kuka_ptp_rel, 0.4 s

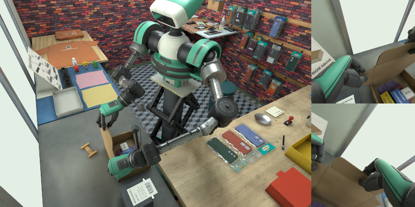R joints 56 -3 -63 88 -10 -99 70, 539 82 275, 35 -10 -93, 90 -23 36, 0, tips 15 37 124, 21 50 125, 4 51 125, -13 51 122, -28 53 110. L joints 64 53 -67 73 109 -49 -4, 585 225 201, -16 -51 -85, -95 30 -1, 0, tips 15 -39 124, 20 -52 125, 4 -52 124, -12 -51 122, -27 -50 110. Torso joints 354. Base. Camera 761 634 869, -54 -56 -63, -73 68 2

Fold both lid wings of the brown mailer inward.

R: PTP_REL {A1 -1.63, A2 2.34, A3 -9.52, A4 2.57, A5 -13.86, A6 1.01, A7 7.54}
R: GRIP(0.5)
R: SET_index({index_x -0.1, index_y -1.0, index_z 0.0})
R: SET_middle({middle_x 0.8, middle_y -1.2, middle_z -0.6})
R: SET_little({little_x 0.9, little_y -0.2, little_z -0.1})
L: PTP_REL {A1 0.02, A2 -0.05, A3 -0.01, A4 -0.06, A5 -0.02, A6 -0.02, A7 0.00}
